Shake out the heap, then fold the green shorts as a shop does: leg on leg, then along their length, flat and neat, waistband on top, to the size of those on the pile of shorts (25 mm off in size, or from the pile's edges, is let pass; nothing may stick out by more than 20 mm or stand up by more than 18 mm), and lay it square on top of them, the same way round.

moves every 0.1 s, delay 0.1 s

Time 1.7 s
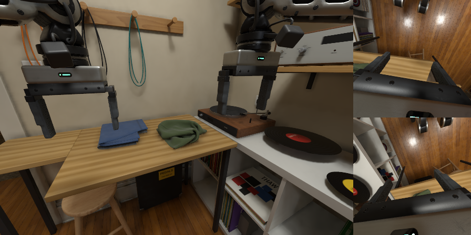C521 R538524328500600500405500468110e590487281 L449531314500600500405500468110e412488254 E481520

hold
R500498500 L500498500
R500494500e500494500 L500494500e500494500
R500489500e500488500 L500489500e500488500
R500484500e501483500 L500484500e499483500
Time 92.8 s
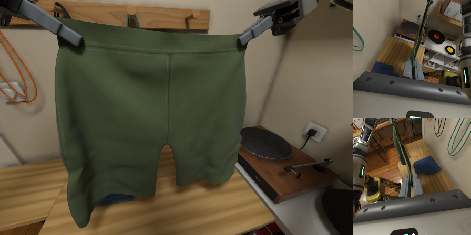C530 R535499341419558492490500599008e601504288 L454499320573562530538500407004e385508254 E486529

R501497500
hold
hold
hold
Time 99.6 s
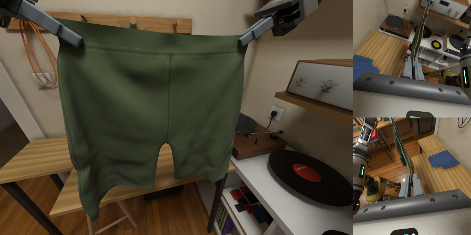C530 R535499341419558492490500599008e594487278 L455499320573562530538500407004e385509254 E486529

hold
hold
hold
hold
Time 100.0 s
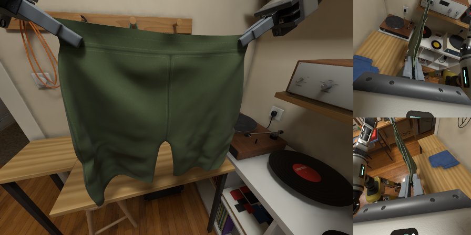C530 R535499341419558492490500599008e594487278 L455499320573562530538500407004e385509254 E486529

hold
hold
hold
R500501500 L500501500
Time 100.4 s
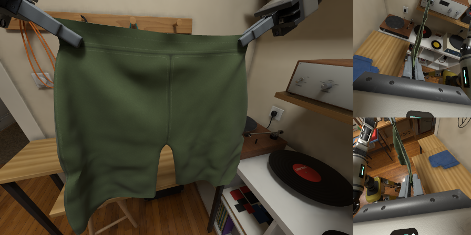C530 R535499341419558492490500599008e594487278 L455499320573562530538500407004e385509254 E486529

R500505500e500505500 L500505500e500505500
R500510500e500511500 L499510500e500511500
R501514500e499516500 L499514500e500515500
R501518500e499519500 L500518500e500519500
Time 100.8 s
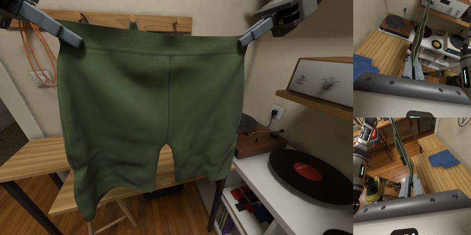C530 R535499341419558492490500599008e594486278 L454499320573562530538500407004e385508254 E486529

R500522500e500521500 L500522499e499522500
R500526500e502522499 L500526499e498524499
R500525500e502522499 L499525500e498523499
R501522499e501521500 L499522500e500521500
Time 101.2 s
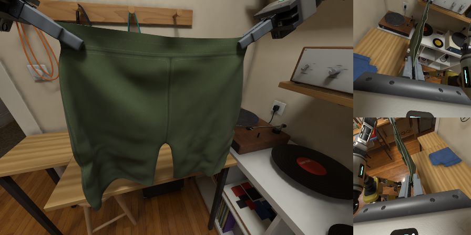C530 R535500341419558492490500599008e595486278 L455501320573562530538500407004e385508254 E486529

R501520499e500521500 L500519500e500520500
R500520500e500521500 L500520499e500520500
R500519500e499520501 L500519500e500520500
R500520500e500521500 L499520500e500520500
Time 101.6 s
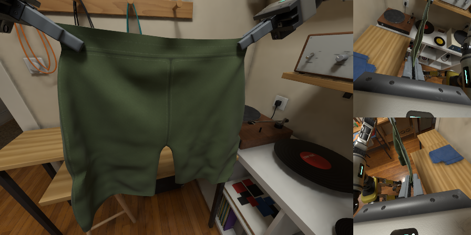C530 R535500341419558492490500599008e595486278 L455501320573562530538500407004e385508254 E486529

R500521500e500521500 L499521500e500521500
R501520500e500521500 L500520499e500521500
R501521500e500521500 L500520499e500521500
R500520500e500521500 L500520500e500520500
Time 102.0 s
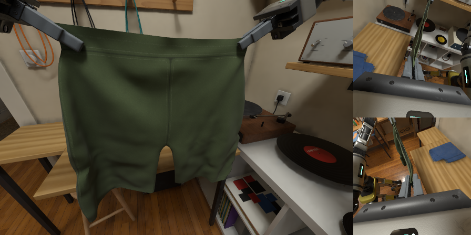C530 R535500341419558492490500599008e595486278 L455500320573562530538500407004e385508254 E486529

R500520500e500520500 L499521500e500520500
R500519500e500520500 L499519500e500519500
R500520499e500520500 L500519500e500520500
R501519500e499520500 L500518499e501519500
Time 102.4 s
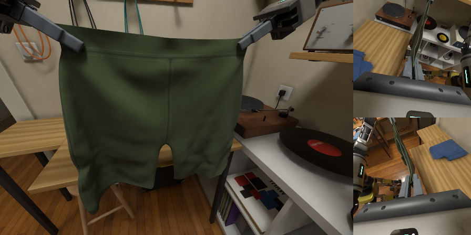C530 R535500341419558492490500599008e595486278 L454501320573562530538500407004e385509253 E486529

R501520500e499521500 L500520499e500521500
R500521500e500521500 L500522500e500522500
R500520500e500520500 L500521500e500521500
R500519500e500520500 L499519500e500519500
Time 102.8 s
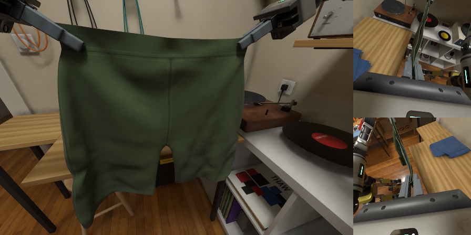C530 R535500341419558492490500599008e595486278 L455501320573562530538500407004e385508254 E486529

R500519500e500520500 L499518500e500519500
R501519500e500520500 L500519500e500519500
R501518500e499519500 L500518500e501519500
R501516499e498519500 L500516499e502518501
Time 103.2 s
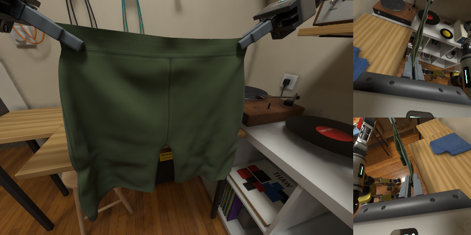C530 R535500341419558492490500599008e595486278 L455500320573562530538500407004e385508254 E486529

R500511499e498515500 L499511499e502514501
R500506500e499509500 L500506500e501508500
hold
hold
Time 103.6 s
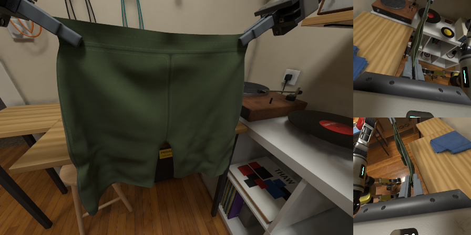C530 R535498341419558492490500599008e594487278 L455499320573562530538500407004e385508254 E486529

hold
hold
hold
R502505501500500498500 L501505502500500501500
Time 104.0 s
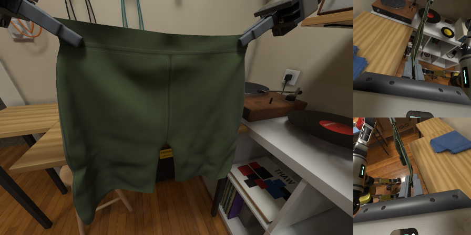C530 R535499341419558492490500599008e594487278 L455499320573562530538500407004e385508254 E486529

R505510501500501496500 L503510504499501502500
R508517502500501495500 L506517507498501504500
R510521502501501494500 L507521509498501505500
R511523503501501493500 L508523510499501505500
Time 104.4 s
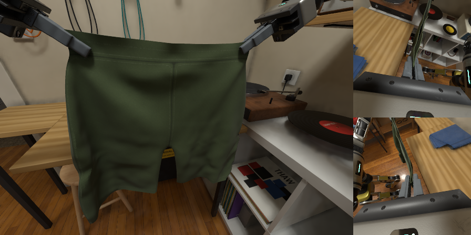C530 R538504342422562492491500600008e595487278 L456504322571565528537500407004e386509256 E486529

R511522503501502492500 L508523510499502505500
R511522503501502492500 L508523510498502505500
R511522503501502492500 L508522510498501505500
R511523503500501492500 L507522510498501505500
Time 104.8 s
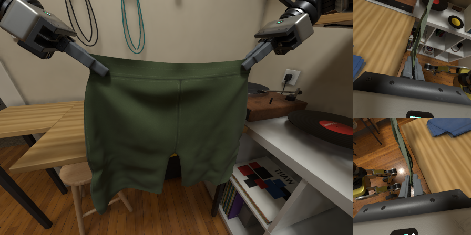C530 R542514343429571495493500600008e597488277 L460514327566571524534500406004e389511260 E486529

R511523503500501493500 L507522510498501505500
R511523503500502493500 L507522511498501506500
R511521502501502492500 L507522510498501506500
R509517502501501493500 L505518508499501504500
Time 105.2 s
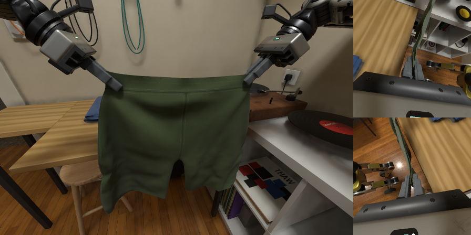C530 R547524344437578497495500600008e597488276 L464524331561577521533500405004e392512265 E486529

R506512502501500496500 L504512505499501503500
R504506501500500498500 L502506502
hold
hold
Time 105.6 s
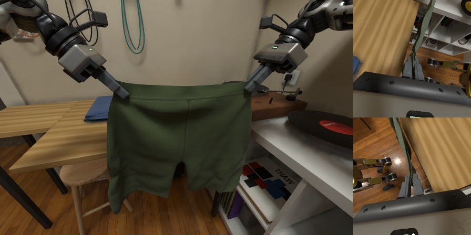C530 R549528345441581497496500600008e598489276 L465529333558579519531500405004e395513268 E486529

L499499500
hold
hold
hold
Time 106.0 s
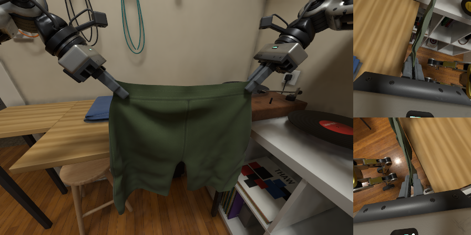C530 R549528345441581497496500600008e598489276 L465529333558579519531500405004e395513268 E486529

hold
hold
hold
hold
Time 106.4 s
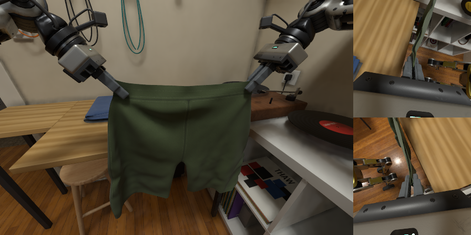C530 R549528345441581497496500600008e598489276 L465529333558579519531500405004e395513268 E486529

hold
hold
hold
hold
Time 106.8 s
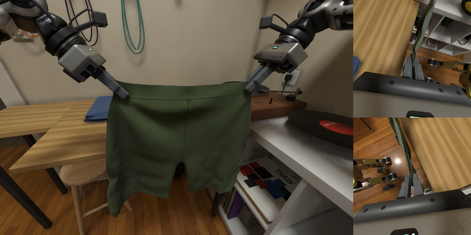C530 R549528345441581497496500600008e598489276 L465529333558579519531500405004e395513268 E486529

hold
hold
hold
hold
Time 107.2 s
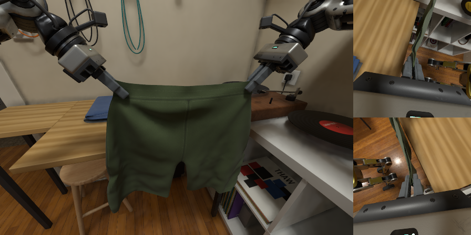C530 R549528345441581497496500600008e598489276 L465529333558579519531500405004e395513268 E486529

hold
B505500500
B515500500
R500501501 B527500500
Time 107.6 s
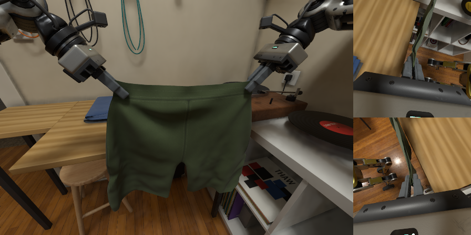C530 R549528345441581498496500600008e598489276 L465528333558579520531500405004e395513267 E486529

B537500501
B546500501
B554500501
B561500500
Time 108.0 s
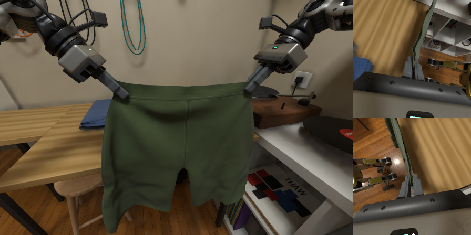C530 R549528345441581498496500600008e598489273 L465529333558579520532500405004e395513265 E486529

B565500501
B566500501
B566500501
B564500500
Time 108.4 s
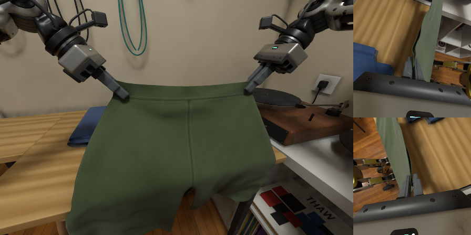C530 R549528345441581497496500600008e599489273 L465529333558579519531500405004e396513264 E486529

B561500501
B555500501
B547500501
B538500500
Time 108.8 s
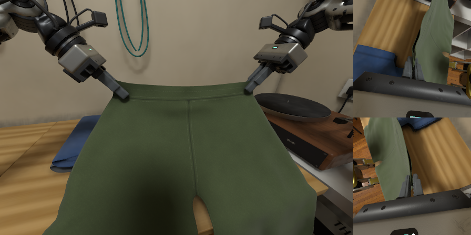C530 R549528345441581497496500600008e598489273 L465529333558579519531500405004e396513265 E486529

B528500500
B517500500
hold
hold
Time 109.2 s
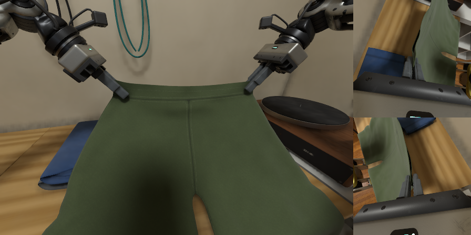C530 R549528345441581497496500600008e598489276 L465529333558579519531500405004e395513267 E486529

L500499499 B500500500
L500500500
hold
hold
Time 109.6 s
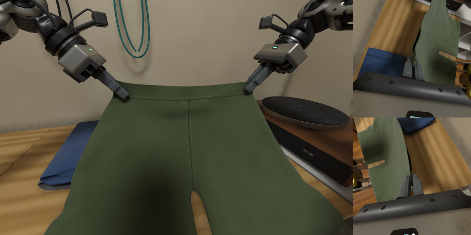C530 R549528345441581497496500600008e598489276 L465529333558579519531500405004e395513268 E486529

R500499500
hold
hold
hold
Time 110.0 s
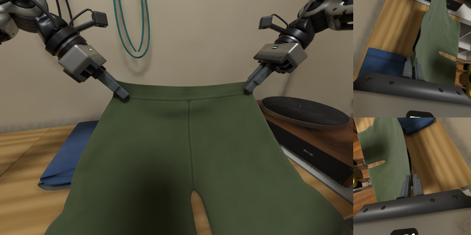C530 R549528345441581497496500600008e598489276 L466529333558579519531500405004e395513268 E486529

hold
hold
hold
hold
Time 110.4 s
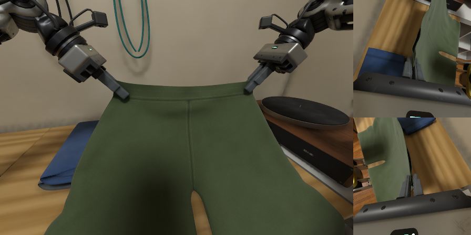C530 R549528345441581497496500600008e598489276 L466529333558579519531500405004e395513268 E486529

hold
hold
hold
hold
